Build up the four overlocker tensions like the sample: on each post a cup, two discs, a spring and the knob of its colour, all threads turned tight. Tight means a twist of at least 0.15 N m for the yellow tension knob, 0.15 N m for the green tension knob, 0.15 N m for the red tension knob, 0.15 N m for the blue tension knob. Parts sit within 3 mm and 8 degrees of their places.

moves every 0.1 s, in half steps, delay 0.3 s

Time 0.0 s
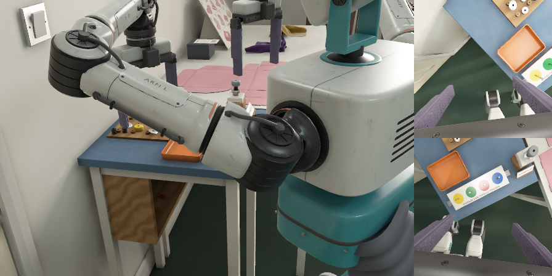C526 R532583518500600500576500565128e606528527 L465598479500600500576500566128e452543406

hold
R500494500 L500494500
R500482500e500482500 L500482500e500482500
R500466500e500464500 L500466500e500466500
R500454500e500456500 L500454500e500456500
R500448500e498456498 L500448500e502454500
R500452500e498458498 L500452500e502456500
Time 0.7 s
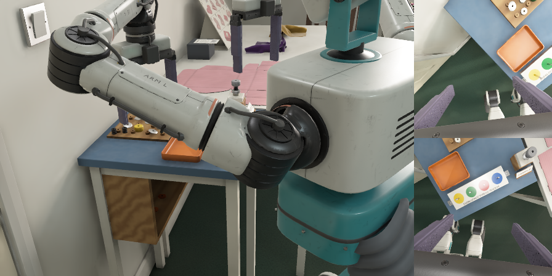C526 R532580518500600500576500565128e606527527 L465595479500600500576500566128e453541406

R500460500e500460500 L500460500e500462500
R500464500e500460500 L500464500e500462500
R500466500e500462502 L500466500e500462500
R500476500e502466504 L500476500e498466498
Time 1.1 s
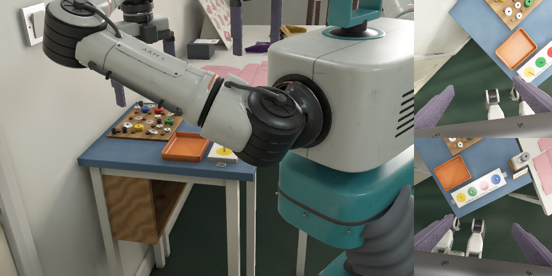C526 R532569518500600500576500565128e605517527 L465584479500600500576500565128e453532406

hold
R500500500 L500500500
hold
hold
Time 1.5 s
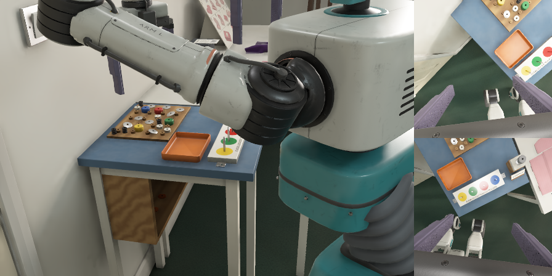C526 R532563518500600500576500565128e605509527 L465578479500600500576500566128e453523406

hold
B500500499
B500500495
B500500489
B500500481
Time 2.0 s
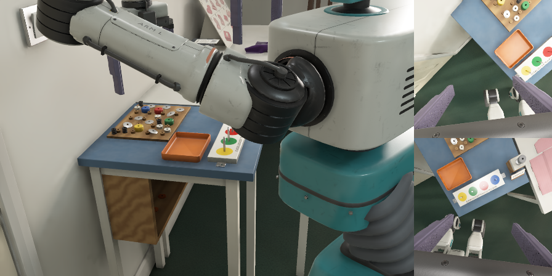C526 R532563518500600500576500565128e606508527 L465578479500600500576500566128e452523406

B500500474
L500500502 B500500467
B500500461
R502500500 B500500454
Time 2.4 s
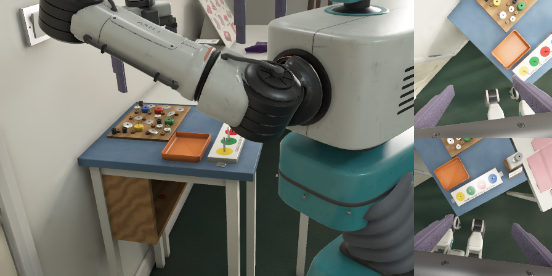C526 R536563519500600500578500563128e609508526 L467578483500600500578500563128e452523410

L502500500 B500500448
B500500443
B500500438
B500500434
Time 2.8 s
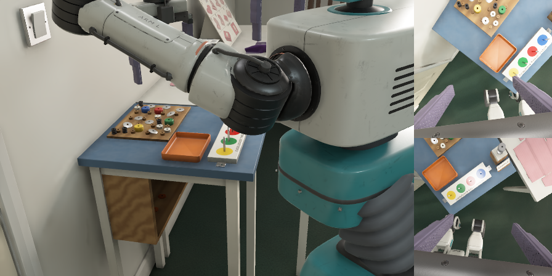C526 R550563523500600500586500551128e627508519 L477578498500600500586500552128e453523430

R502500500 B500500430
L502500502 B500500426
B500500423
B500500421
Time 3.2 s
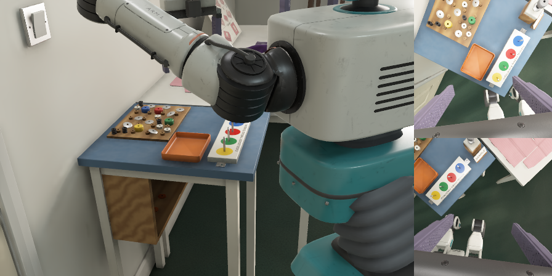C526 R569563526500600500593500536128e642508510 L493578513500600500593500536128e457523448

B500500420
B500500419
B500500418
B500500418
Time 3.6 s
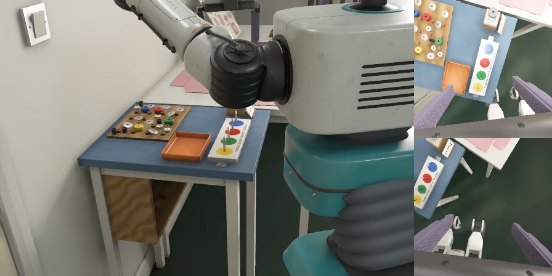C526 R595563524500600500599500513128e662508492 L518578530500600500599500513128e468523475

B500500419
B500500421
B500500423
B500500426
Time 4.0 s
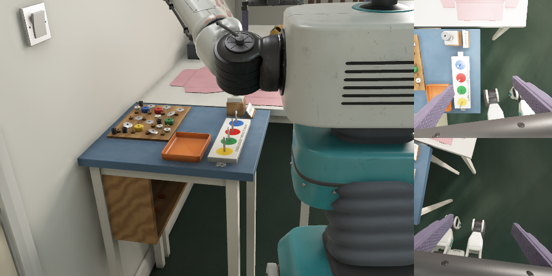C526 R622563515500600500599500487128e679508467 L549578540500600500599500488128e486523500

B500500430
B500500434
L498500500 B500500438
B500500443
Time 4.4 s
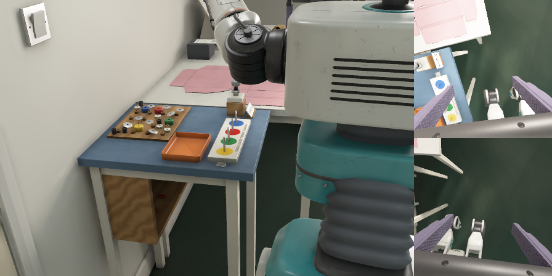C526 R644563501500600500593500464128e688508441 L579578543500600500593500465128e509523519

B500500448
B500500454
R500500502 B500500461
B500500467
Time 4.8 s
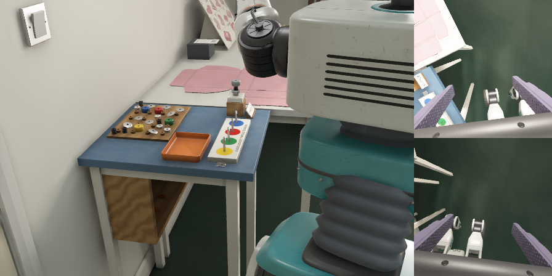C526 R660563486500600500585500447128e691508419 L603578540500600500585500447128e530523530

L498500500 B500500474
B500500481
B500500488
R498500502 L498500502
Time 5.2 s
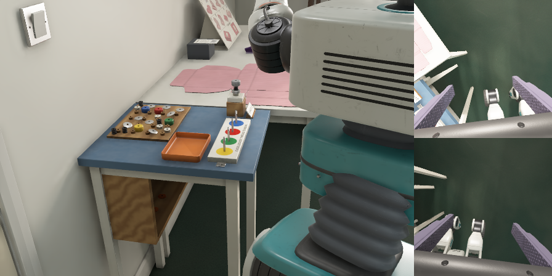C526 R668563475500600500577500436128e690508404 L619578535500600500577500437128e545523534

B505500504
B514500514
B525500524
R502502504 L502502504 B535501533
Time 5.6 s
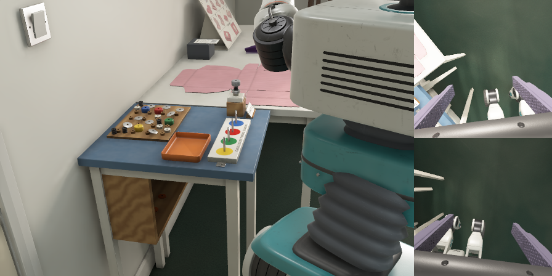C526 R670563471500600500575500433128e689508400 L623578533500600500575500434128e549523536

B544502542
L498500502 B551503550
B557503556
B562503560
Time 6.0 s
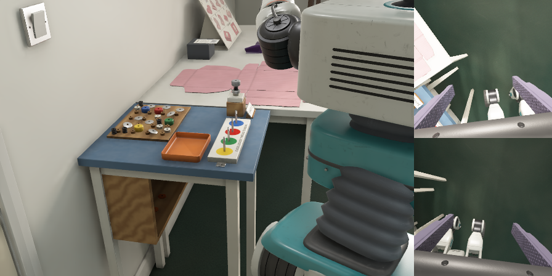C526 R672563485500600500579500439128e696508415 L621578544500600500579500439128e547523541

R500500502 B565503562
L500502502 B566504564
B565504563
B562504561
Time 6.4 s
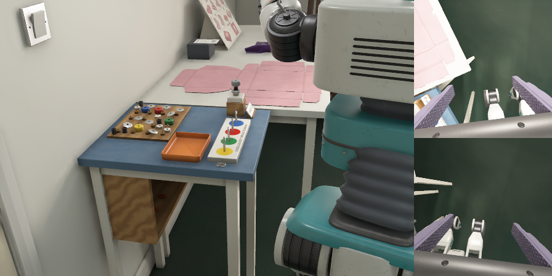C526 R674563521500600500588500453128e710508456 L614578570500600500588500453128e541523555

B557503557
B552503551
B545502544
B536501535
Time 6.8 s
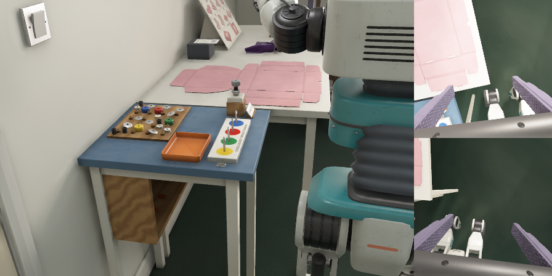C526 R669563562500600500596500471128e716508505 L600578598500600500596500471128e532523569

B527501526
B517501516
R502498496 L502498498 B506500507
R502498496 B500499504
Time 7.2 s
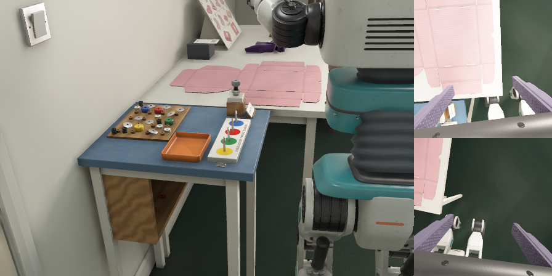C526 R659563592500600499599500485128e714508545 L586578618500600500599500486128e522523579

B499500508
B500500514
B501500520
B501500526
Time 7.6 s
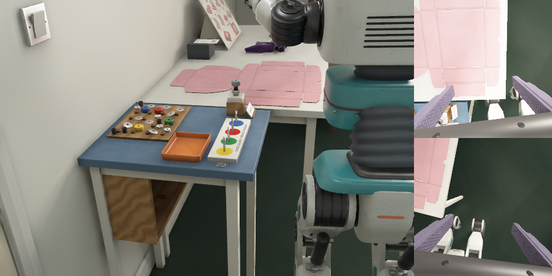C526 R657563595500600500599500488128e714508548 L584578620500600500599500488128e521523579

R500500500 B500500532
L498500500 B500500538
R498500500 B500500543
B500500548
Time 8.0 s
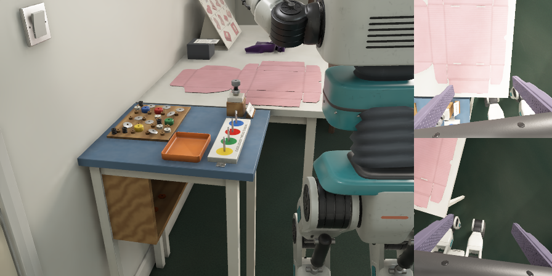C526 R651563598500600500600500494128e711508554 L576578618500600500600500494128e516523574

B500500552
L498500500 B500500556
R498500500 B500500561
B500500565
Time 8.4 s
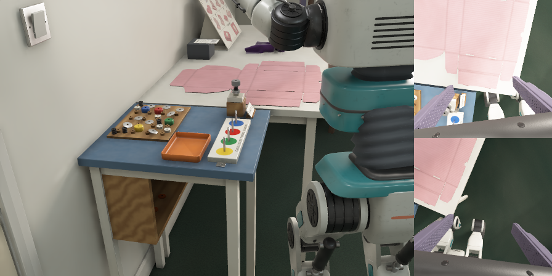C526 R637563603500600500600500507128e702508566 L560578612500600500600500507128e507523561

L500500498 B500500569
B500500572
B500500575
B500500577
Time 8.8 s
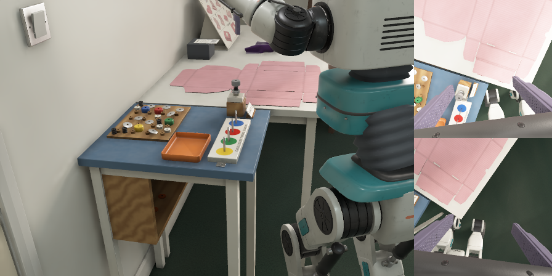C526 R617563606500600500597500525128e687508582 L539578601500600500597500526128e496523540

B500500579
B500500581
B500500582
B500500583
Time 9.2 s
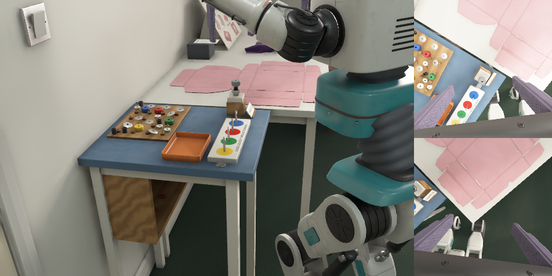C526 R588563604500600500587500550128e658508601 L514578579500600500587500550128e488523505

B500500583
B500500583
B500500583
B500500582
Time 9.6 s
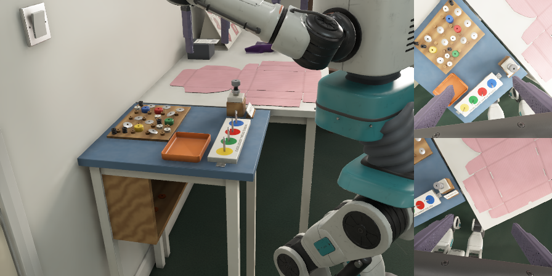C526 R564563596500600500574500568128e637508608 L498578555500600500573500568128e489523481

B500500580
R500500500 B500500579
L500500500 B500500577
B500500574
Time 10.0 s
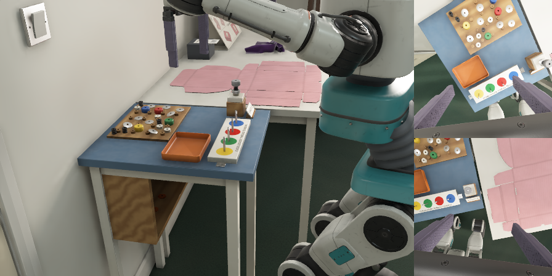C526 R540563581500600500554500584128e608508611 L487578524500600500554500584128e496523451

B500500571
L500500500 B500500568
B500500564
B500500560
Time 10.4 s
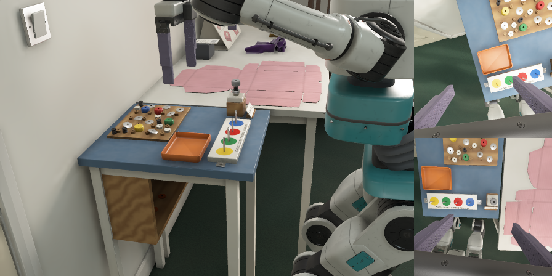C526 R522563561500600500532500595128e580508607 L483578494500600500532500595128e510523425

B500500556
B500500552
B500500547
R500500502 L500500502 B500500541
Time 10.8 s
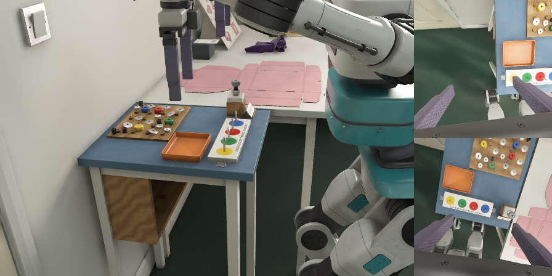C526 R511563542500600500513500599128e558508599 L486578469500600500512500599128e526523406

B500500536
B500500531
B500500525
B500500519
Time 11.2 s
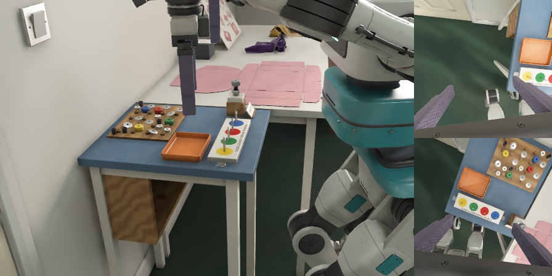C526 R505563527500600500498500600128e544508590 L492578451500600500497500600128e540523395

B500500514
R500500502 L498500502 B500500508
hold
hold
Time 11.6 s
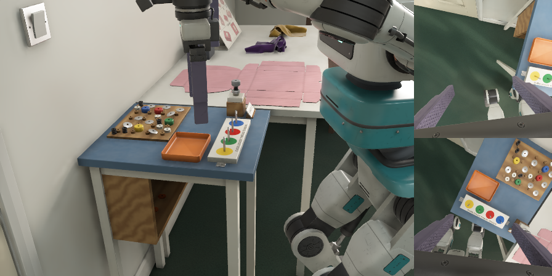C526 R503563519500600500490500599128e536508584 L496578441500600500489500599128e549523390

hold
hold
R492510510500512500460
R482522520500524500460
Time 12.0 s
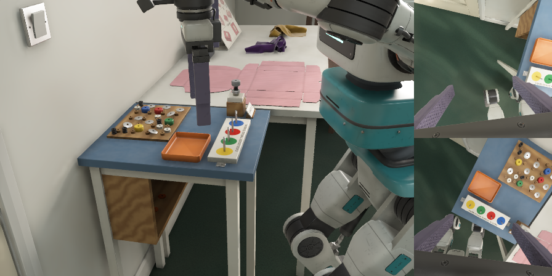C526 R502563517500600500488500599128e535508584 L496578440500600500488500599128e550523389

R472534530500530500460
R465544539500534500460
R459552547500536500460
R453558555500538500460
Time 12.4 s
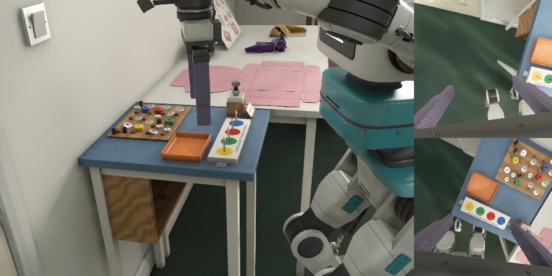C526 R500565520500600500497500600122e535509585 L496578440500600500488500599128e550523389

R449560557500538500460e498524524
R449560557500536500460
R451560557500536502472
R451562557500538502500
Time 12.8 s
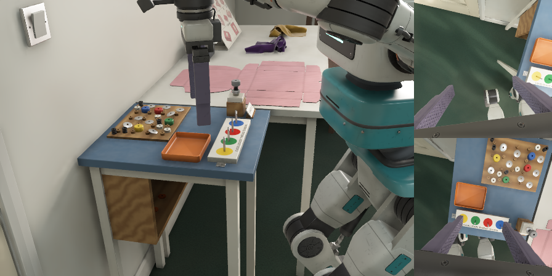C526 R491577530500600500525500597075e534515591 L496578440500600500488500599128e550523389

R449562557500538500500
R449562555502536500500
R451560555502536502500
R451560555500536502500e490526502
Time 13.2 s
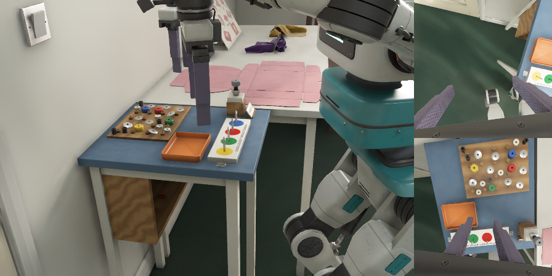C526 R480590542500600500551500586033e534521595 L496578440500600500488500599128e550523389

R451562557500536502500e486526496
R451564553500536502500e484530494
R457568549500536502500
R463572543500538502500
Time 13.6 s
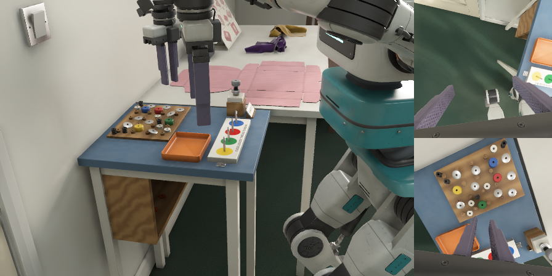C526 R469604555501600500573500568026e531528596 L496578440500600500488500599128e550523389

R470570530500538500500
R480564518502536500500
R490550510502532502500e492532498
R496536506500526502500
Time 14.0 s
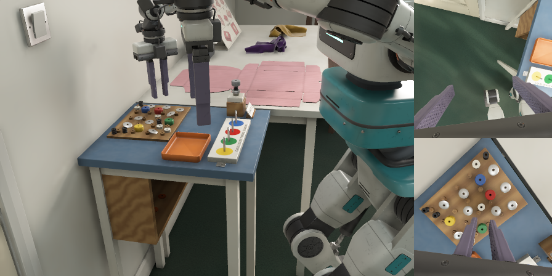C526 R459619566500600500590500544026e527536594 L496578440500600500488500599128e550523389

R498518502500514502500
hold
hold
hold
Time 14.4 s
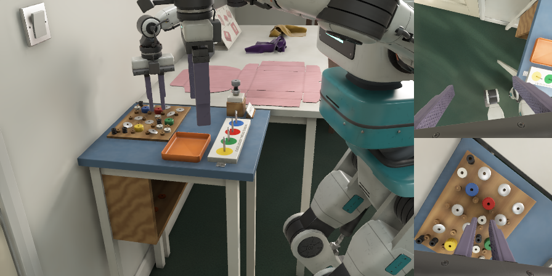C526 R457631569501600500598499521026e525543593 L496578440500600500488500599128e550523389

R500510498
R500520496
R500522498
R500520500
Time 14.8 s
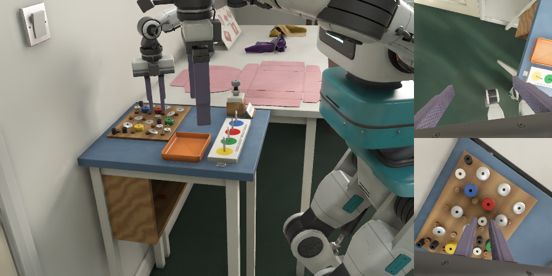C526 R457632569500600500598500519026e525543593 L496578440500600500488500599128e550523389

R500514500
R498508498
R498504498
R500502500
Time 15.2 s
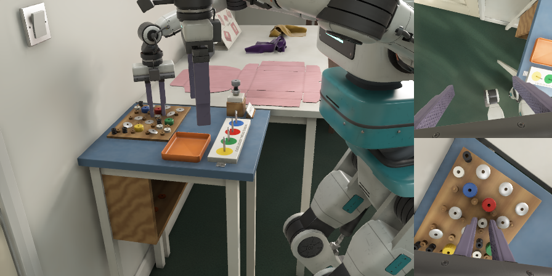C526 R457636568500600500598500519026e524545592 L496578440500600500488500599128e550523389

hold
R502500500500502500488
hold
R500500500
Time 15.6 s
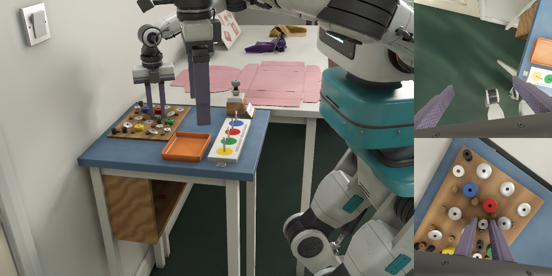C526 R456637568500600500598500519026e524546592 L496578440500600500488500599128e550523389

hold
hold
R500500500500498500494
hold
hold
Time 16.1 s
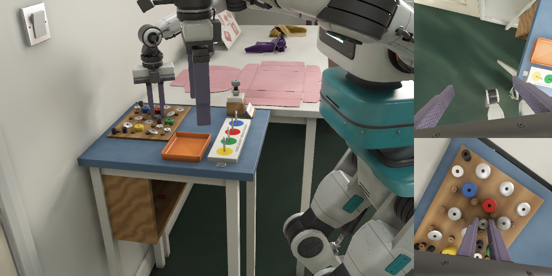C526 R457637568500600500598500519020e524546592 L496578440500600500488500599128e550523389

R500484500
R502466498
R516454486500494500500
R536452469500486498500
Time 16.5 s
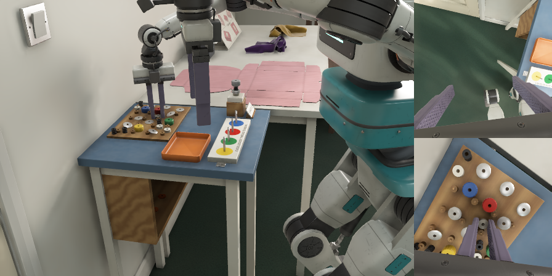C526 R457637568500600500598500519020e524546592 L496578440500600500488500599128e550523389

R555462451500482498500
R571474437500478498500
R577482431500478500500
R579486429498478498500
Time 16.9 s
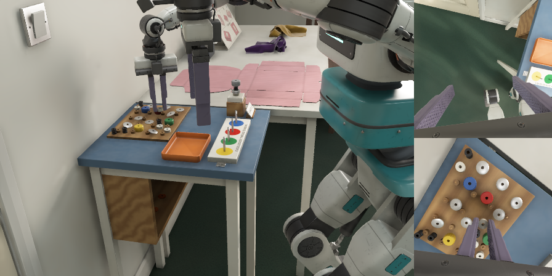C526 R460628565500600500597500524020e526541595 L496578440500600500488500599128e550523389

R579488429498476498500e506480500
R579488429500476498500e502476492
R579488429500478498500e498478486
R579490429498478498500
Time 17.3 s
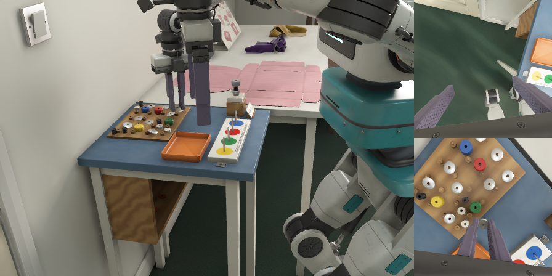C526 R477624550499600500592500540020e530536599 L496578440500600500488500599128e550523389

R579490429498476498500
R577492431500476498500
R569498437500478498500
R559504447500478500500
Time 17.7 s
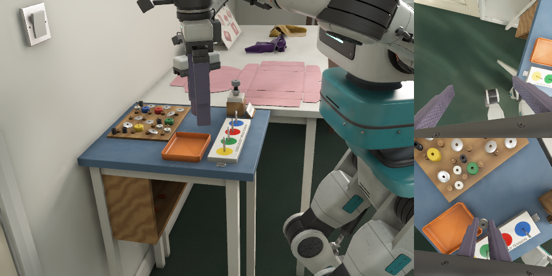C526 R494621534500600500583500556020e530531596 L496578440500600500488500599128e550523389

R541512463498480498500
R526518478498484498500e490500482
R510514490
R502504496500498500500
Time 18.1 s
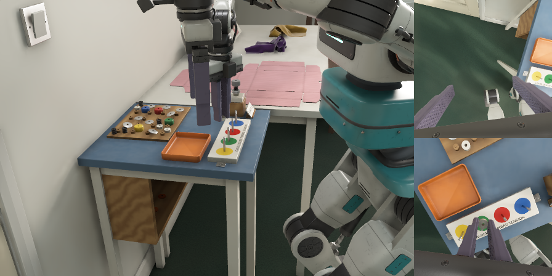C526 R510620520499600501572500570020e526528589 L496578440500600500488500599128e550523389

hold
hold
hold
R498502502
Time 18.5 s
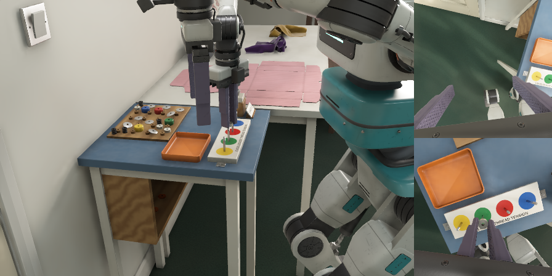C526 R513623517500600500566500575020e525528586 L496578440500600500488500599128e550523389

R498504502
R498506500
R500508500
R500512500
R500520500
R500528500
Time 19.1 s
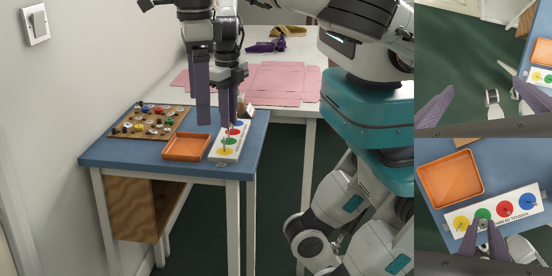C526 R513624517500600500566500575020e525529586 L496578440500600500488500599128e550523389

R500536500
R500544500
R500538500
R500520500
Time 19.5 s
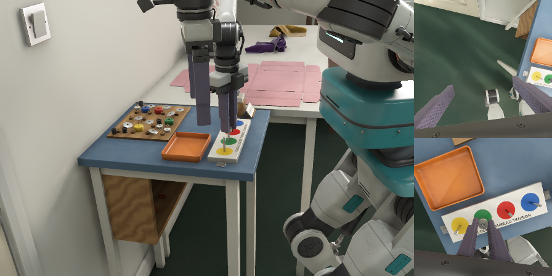C526 R513628517500600500566500575020e523532585 L496578440500600500488500599128e550523389

R500508500
hold
hold
hold
